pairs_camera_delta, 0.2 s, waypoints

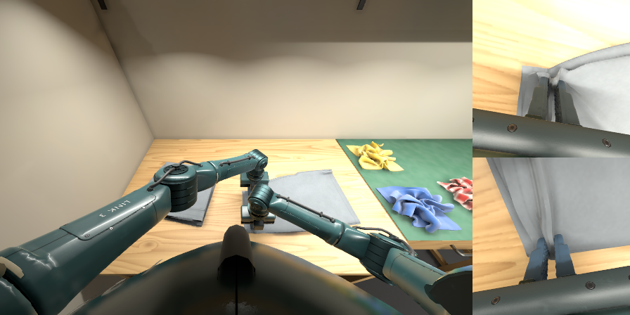R 71 260 607, 0 70 71, 100 0 0, 11. L 70 155 711, -2 70 71, 100 1 1, 11. Base. Head 0 45. Camera 1411, 0 -71 -71

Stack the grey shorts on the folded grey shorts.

R: position x=+1 y=+3 z=+3 rotation rx=-0.4 ry=+0.1 rz=-0.3 grip=-6 | L: position x=+0 y=+2 z=+2 rotation rx=-0.2 ry=-0.1 rz=-0.4 grip=-6 | base forward=+0 left=+1 turn_left=+0.0 | head pan=+0.1 tilt=+0.0
